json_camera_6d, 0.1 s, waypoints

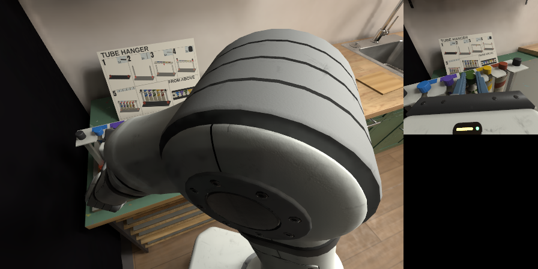R -201 -24 558, -4 -63 77, 100 -3 3, 22. Base. Head 14 49. Camera 623, 0 -66 -75
{"arm": {"position": [-0.201, -0.024, 0.558], "rotation": [-0.005, -0.773, -0.635, 0.999, -0.032, 0.031], "gripper": 0.022}, "base": [0.000, 0.000, 0.000], "head": [0.247, 0.855]}

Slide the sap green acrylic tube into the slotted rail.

{"arm": {"position": [-0.203, -0.026, 0.560], "rotation": [-0.005, -0.772, -0.636, 0.999, -0.033, 0.032], "gripper": 0.001}, "base": [0.000, 0.000, 0.000], "head": [0.242, 0.855]}
